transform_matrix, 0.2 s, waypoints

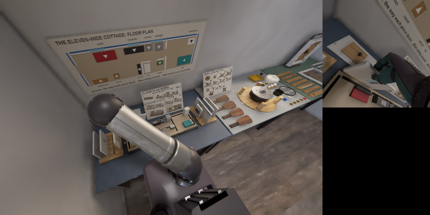R 567 199 191, 5 -12 -99, 100 1 5, 6, tips 13 36 126, 22 56 126, 5 57 125, -10 40 66, -21 39 60. Base. Camera 14 128 943, 58 -23 -78, -36 -93 0
matrix: 0.001 0.999 0.054 0.567 0.993 0.005 -0.122 0.199 -0.122 0.054 -0.991 0.191; gripper: 0.006; thumb: 0.013 0.036 0.126; index: 0.022 0.056 0.126; middle: 0.005 0.057 0.125; ring: -0.010 0.040 0.066; little: -0.021 0.039 0.060
base: 0.000 0.000 0.000

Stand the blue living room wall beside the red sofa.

matrix: 0.012 0.998 0.064 0.569 0.977 0.002 -0.211 0.204 -0.211 0.065 -0.975 0.190; gripper: 0.000; thumb: 0.018 0.067 0.113; index: 0.021 0.045 0.122; middle: 0.005 0.045 0.119
